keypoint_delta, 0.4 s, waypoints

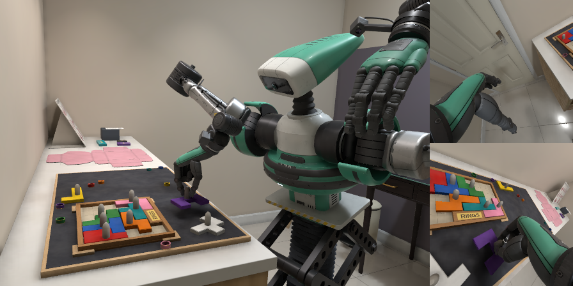R -66 276 853, 0 100 0, -92 0 39, 3, tips 15 33 124, 16 58 125, 7 44 68, -10 40 60, -21 40 55. L 245 40 491, 0 100 0, 77 0 63, 96, tips 15 12 123, 21 -106 124, 4 -106 125, -13 -107 122, -28 -104 102. Base. Camera 348, 1 16 99, 100 -4 0

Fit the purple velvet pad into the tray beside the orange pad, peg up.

R491466465498501511504501486t501511496i501489496m500500496r500501496l500501497 L500500500 B500500500
